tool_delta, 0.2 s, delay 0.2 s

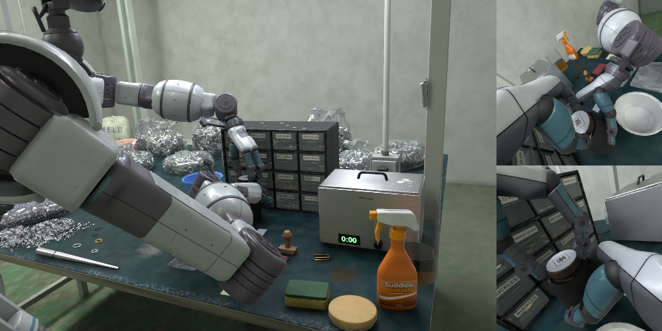R -32 494 1329, 2 61 79, 100 0 -3, 76, tips 22 6 153, 30 103 155, 6 103 155. L -39 403 1332, 0 100 -1, -60 1 80, 52, tips 22 -23 153, 29 -95 155, 6 -96 154. Camera 1293, -2 27 96, 100 7 0

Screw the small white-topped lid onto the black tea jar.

R500500500500500500485t501531497i500480498m500489499 L500500502499500500486t500496499i500503500m501502500
